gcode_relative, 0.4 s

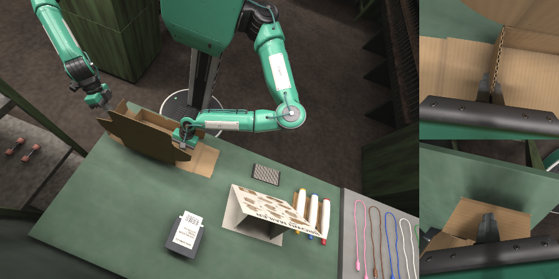R 554 -202 114, 18 43 -88, -91 -28 -32, 0. L 558 131 18, 36 -1 -93, -1 -100 1, 2. Base. Camera 866 256 864, -46 -3 -89, -35 92 15

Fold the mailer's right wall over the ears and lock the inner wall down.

T1 G91 G1 X-2.5 Y9.1 Z6.2 A-0.8 B-0.3 C-0.5 S0.0
T2 G91 G1 X0.0 Y0.0 Z0.0 A0.0 B0.0 C0.0 S0.0
